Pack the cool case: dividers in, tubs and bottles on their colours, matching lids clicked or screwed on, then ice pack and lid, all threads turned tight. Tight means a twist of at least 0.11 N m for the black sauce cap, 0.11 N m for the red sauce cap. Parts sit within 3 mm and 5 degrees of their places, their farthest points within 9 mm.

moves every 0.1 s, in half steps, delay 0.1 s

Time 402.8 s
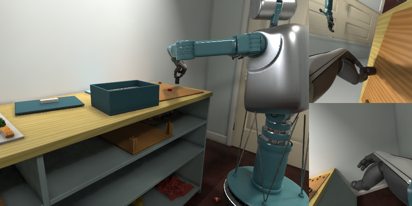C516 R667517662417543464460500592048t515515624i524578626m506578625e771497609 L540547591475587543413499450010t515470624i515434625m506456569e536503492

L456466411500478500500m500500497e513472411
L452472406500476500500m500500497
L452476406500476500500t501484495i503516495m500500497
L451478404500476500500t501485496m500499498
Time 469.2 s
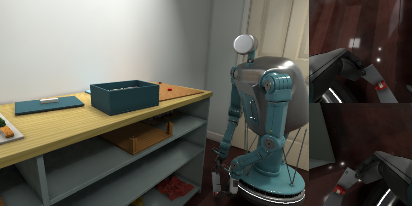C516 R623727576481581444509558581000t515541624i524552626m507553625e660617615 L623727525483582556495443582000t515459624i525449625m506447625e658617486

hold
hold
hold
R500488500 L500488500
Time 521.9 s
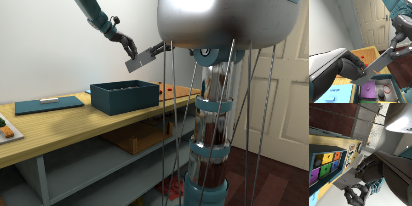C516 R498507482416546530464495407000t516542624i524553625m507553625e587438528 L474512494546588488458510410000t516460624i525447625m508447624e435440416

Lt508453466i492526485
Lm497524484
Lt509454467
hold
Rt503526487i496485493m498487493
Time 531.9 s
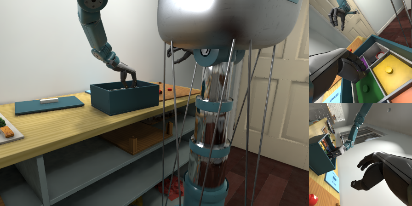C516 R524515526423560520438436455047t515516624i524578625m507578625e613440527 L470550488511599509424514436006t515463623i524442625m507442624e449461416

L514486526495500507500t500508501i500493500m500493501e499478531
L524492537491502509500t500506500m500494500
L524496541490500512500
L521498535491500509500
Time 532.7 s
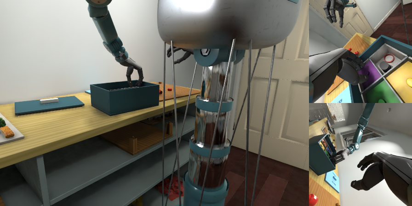C516 R524515526423560520438436455047t515516624i524578625m507578625e612440527 L475547498501600501423502436025t515473624i524433626m507434625e452456428

L502500502m500497501
Lm500496501
L502500502500494500500t500499500i500502500m500498501
L502502502500484500500
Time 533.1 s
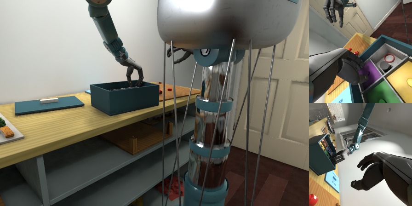C516 R524515526423560520438436455047t515516624i524578625m507578625e612440527 L475547498501600502423502436024t515473624i524433626m507435625e452456428

L502502502500474500500
L502502502502466498500
L502504502502462498500
L502504500500460500500m500497501e485460522
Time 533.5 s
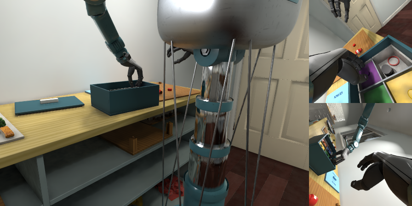C516 R524515526423560520438436455047t515516624i524578625m507578625e612440527 L475547498501600503438503422023t515472624i524434626m507435625e449454426

L504502501500460500500
L504502499502460498500e514432569
L500502500502462498500
L496504499500466500500m500499500e520472537
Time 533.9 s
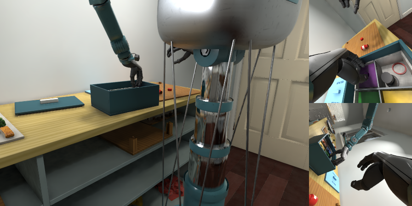C516 R524515526423560520438436455047t515516624i524578625m507578625e613440527 L476547498502600504459504409023t515472624i524435626m506433626e449443435

L496508499500476500500m500501499
L497518496e505518493
L500520500m500501500e504524489
L500518500e505522491
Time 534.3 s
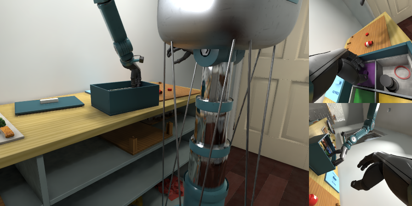C516 R524515526423560520438436455047t515516624i524578625m507578625e613440527 L476550498501600504476504403023t515472624i524435626m507433625e452441439

L500514500t500495500i500505500m500505500e503516495
L500510500m500506500e503512495
Li500506500m500506500e501508496
L500506500t500495500i500506500m500505500
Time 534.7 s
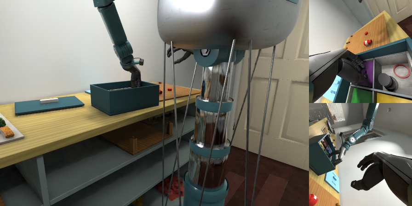C516 R524515526423560520438436455047t515516624i524578625m507578625e613440527 L476552498501600504475504403016t515470624i524439626m507438626e452445438

L500506500i500506500m500506500
Lt500494500i500506500m500501500
Lt500493499i500501499m500500499
Lt500491499
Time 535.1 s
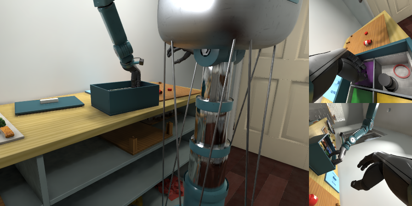C516 R524515526423560520438436455047t515516624i524578625m507578625e613440527 L476552498501600504475504403012t515469625i525444626m507441626e452445437

L500506500t500490499i499500499
L500504500
L498502500t500494498m500502499
Lt501491497i499505499m499504499
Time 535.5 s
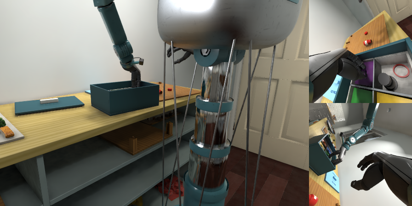C516 R524515526423560520438436455047t515516624i524578625m507578625e613440527 L475552498501600504475504403010t515466626i524442626m507440626e452444438

L496502503t501486495i498507497m499507497
Lt502483495i498508497m499508497
L496502501m500507497
hold
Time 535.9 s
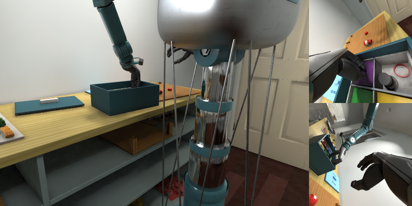C516 R524515526423560520438436455047t515516624i524578625m507578625e613440527 L475552498501600504475504403008t515465625i524443625m506441625e452445437

R500500500 Lt501485495
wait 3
L498500500502502498500
L496502499
Lt500488496i499506498m500505498
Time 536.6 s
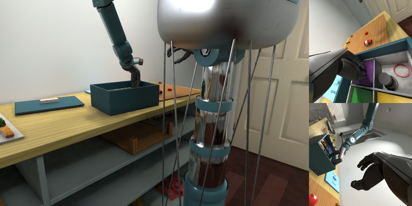C516 R524515526423560520438436455047t515516624i524578625m507578625e613440527 L475552498502600505475505403008t515464625i524443626m506441625e451445436

Lt500496499i500502499m500502499
L498502500t500501500i500499500m500499500
L498500500t500502500m500499500
L498498500t500502500i499499500m500498500
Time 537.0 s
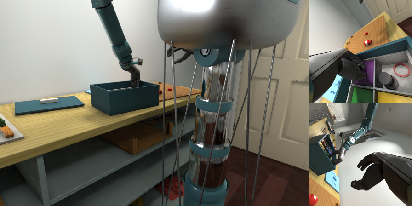C516 R524515526423560520438436455047t515516624i524578625m507578625e613440527 L475552498502600505475505403009t515465625i525441626m506440626e451446435

L500494500t500503500i499498500m500498500
L500486498
L495474495t500507500i500493500m500494500
L486468486500504500500t500505500i500495500m500496500
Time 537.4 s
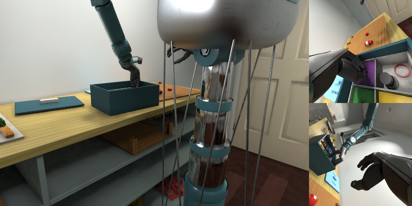C516 R524515526423560520438436455047t515516624i524578625m507578625e613440527 L474550498502600505475505403015t515468625i524439626m506437626e450444436

L465478471500510500500t500503499
L449494455498514502500
L444504450496512503500
L451502457498512500500
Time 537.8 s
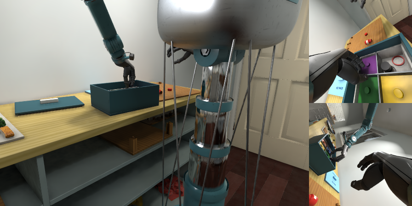C516 R524515526423560520438436455047t515516624i524578625m507578625e613440527 L466546491501600504468505405023t515472624i524434626m506434626e443440430

L465502467498510500500
L474502478
L488500490500502500500
L495500497
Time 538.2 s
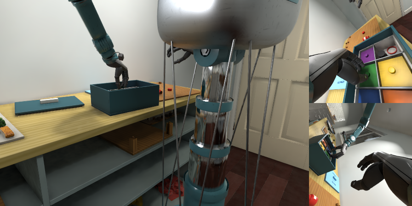C516 R524515526423560520438436455047t515516624i524578625m507578625e613440527 L460546485501600503463503407024t515472624i524434626m506434626e437444418

hold
hold
L500514500
L502524500
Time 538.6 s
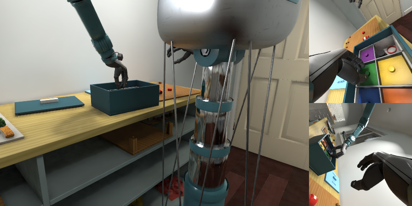C516 R524515526423560520438436455047t515516624i524578625m507578625e613440527 L459547485501600503463504407024t515472624i524434626m506434626e437445417

L502526500
L500520502t500497500i500504499m500504499
L500514500t500495500i500506499m500506499
L500510500t500495500i500506500
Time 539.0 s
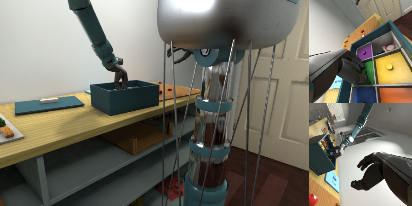C516 R524515526423560520438436455047t515516624i524578625m507578625e613440527 L459552484501600503462503407020t515471624i524436625m506436625e440451415

Lt500496500i500504500m500505500
Lt499495500i500504500m500504500
Li500505500m500504500
Lt499494500i500501500m500499500
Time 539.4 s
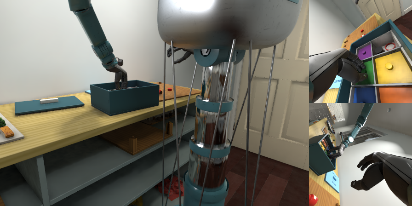C516 R524515526423560520438436455047t515516624i524578625m507578625e613440527 L459552485501600503463503407013t516469625i524442626m507441625e440452414

Lt499492499i500499500
Lt500495498i500503499m500502499
L500504500t500491497i499507498m500505498
L500502502t500487495i498509497m499508497
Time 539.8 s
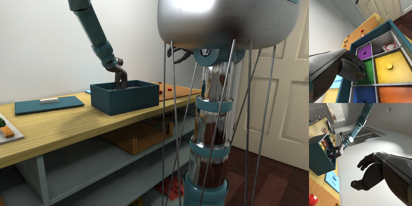C516 R524515526423560520438436455047t515516624i524578625m507578625e613440527 L459552484501600503463503407010t516467625i524442626m507441625e440451414

L500500502t501486495i498508497
L500500502
L500500502t501486496
Lm500505498
hold
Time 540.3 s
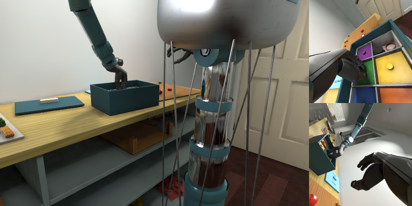C516 R524515526423560520438436455047t515516624i524578625m507578625e613440527 L459552485501600503463503407008t515466624i524444625m506443625e440452414

hold
R493494507496506503500
R486486516492512503500 L500500502500498500500
R478476526487518506500 L500502502
R471468533483522509500 Lt501490497i499506498m500504498
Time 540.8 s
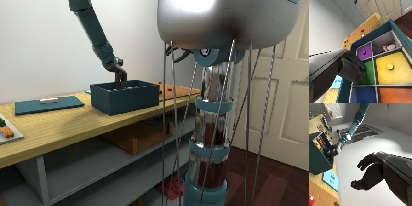C516 R522513528423560522437433461047t515516624i524578625m507578625e613440527 L459552485501600503463503407008t515466624i524444625m506443625e440452415

R467462539481528511500 L500502500t500496499i500502499m500501499
R466460542479530511500 Lt500501500i500499500m500499500
R468462543477530511500 L500500500t500501500i500498500m500499500
R472462543475528512500 L500498500t500502500i499498500m500498500
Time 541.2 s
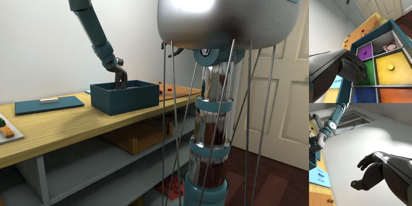C516 R515505537423558529437424484047t515516624i524578625m507578625e613441526 L459552485501600503463503407010t515467625i524442625m506442625e440452415

R476462540475528510500 L500492500t500502500i500498500m500497500
R477462538473528510500 L500484500t500505500i500494500m500494500
R479464537473526512500 L500472500t500504500i500494500
R481468535472526512500e492496503 L500458500t500501500i500497500m500498501
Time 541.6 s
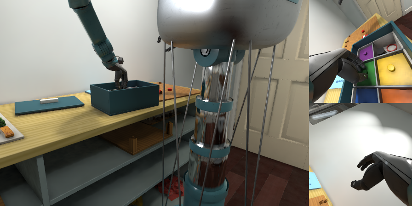C516 R511497545425558533442419511047t515516624i524578625m507578625e614441526 L459549485501600503463504407019t515471625i524438625m506437625e439449416

R483470533471524510500 L498432502t500504500i500494500m500494501
R484468531471522510500 L494412501500502502500t500510500i500489500m500489500
R488470526469522511500 L488396502t500510500i500489500m500489500
R489472524467520511500 L482388505501504504500
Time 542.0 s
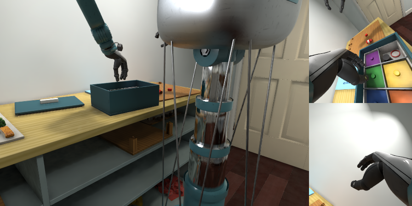C516 R507491552426559533451420534047t515516624i524578625m507578625e612440527 L459537486501600504463504407030t515476625i524431625m506430626e434433421

R489474520467518511500 L479384507501506504500
R489474518467516509500 L477388509503506504500
R490476512471514508500 L481402507503508506500
R493480509475512508500 L485418506505512507500
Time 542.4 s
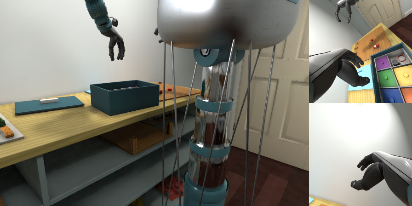C516 R505485556426561528465429561047t515516624i524578625m507578625e612439527 L454511487497600506459504409043t515482625i524424625m506424626e431410420

R493482507475510508500 L487424506505514509500
R491478505471510510500e495486507 L485414506508520515500
R488476502467510511500e495482507 L485400506513526520500e490456447
R488474500465510511500e495484507 L484394504515530522500e481480428
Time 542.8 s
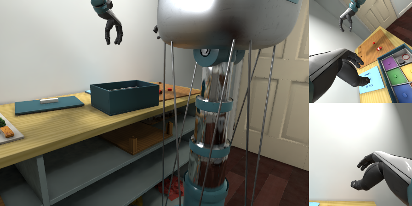C516 R503481557424561522475441577047t515516624i524578625m507578625e611437528 L451493489489599512448505415043t515482625i524424625m506424626e430398414

R487472496463508512500e499484504 L481394505514530524500e480504420
R487472492463506512500e501484504 L481398505513528522500e483518428
R488470490464504514500 L481404505513526520500e487516443
R488470488464504514500e504494501 L484418504511524519500
